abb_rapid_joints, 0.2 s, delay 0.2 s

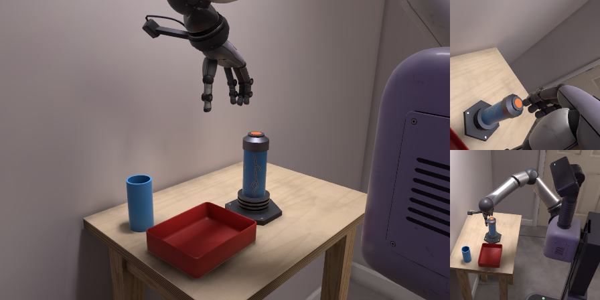R joints 137 12 56 92 111 100 -46, 475 -47 251, -1 1 -100, 27 -96 -1, 70, tips 13 -1 105, 18 81 105, 3 82 105, -10 82 102. Torso joints 784. Base. Camera -56 356 380, 75 -58 -31, -61 -79 1
MoveAbsJ [136.8,11.7,56.4,91.9,111.2,99.9,-45.6], vmax, fine, tool0;
g_MoveTo 70.2;
Set_thumb [12.6,-1.4,104.8];
Set_index [17.7,81.2,105.3];
Set_middle [3.4,81.6,105.2];
Set_ring [-10.5,82.2,102.2];
Set_torso [784.3];
Set_base [0.0,0.0,0.0];

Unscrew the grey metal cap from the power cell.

MoveAbsJ [130.8,10.4,37.9,71.5,134.5,108.6,-15.8], vmax, fine, tool0;
g_MoveTo 72.6;
Set_thumb [12.7,-3.3,104.5];
Set_index [17.7,82.1,105.0];
Set_middle [3.3,81.7,105.3];
Set_ring [-10.5,82.0,102.3];
Set_base [-0.3,-0.1,0.0];
